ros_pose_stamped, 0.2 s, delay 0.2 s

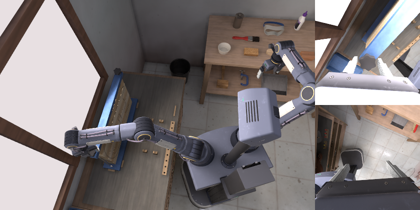R 355 -370 400, 0 0 -100, 0 -100 0, 110. L 180 726 418, 0 0 -100, 13 -99 0, 60. Base. Camera -218 361 1517, 46 -4 -89, -26 -96 -9
right_pose: {position: {x: 0.3549, y: -0.3705, z: 0.4003}, orientation: {x: -1.000, y: 0.000, z: 0.001, w: 0.000}}
right_gripper: {position: 0.1100}
left_pose: {position: {x: 0.1800, y: 0.7255, z: 0.4179}, orientation: {x: 0.998, y: 0.064, z: -0.001, w: 0.000}}
left_gripper: {position: 0.0603}
base: {forward: 0.0000, left: 0.0000, turn_left: 0.000}

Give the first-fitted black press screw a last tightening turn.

right_pose: {position: {x: 0.3550, y: -0.3704, z: 0.4003}, orientation: {x: -1.000, y: 0.000, z: 0.001, w: 0.000}}
left_pose: {position: {x: 0.1804, y: 0.7250, z: 0.4219}, orientation: {x: 0.957, y: 0.291, z: -0.001, w: 0.001}}
base: {forward: -0.0001, left: 0.0000, turn_left: 0.000}
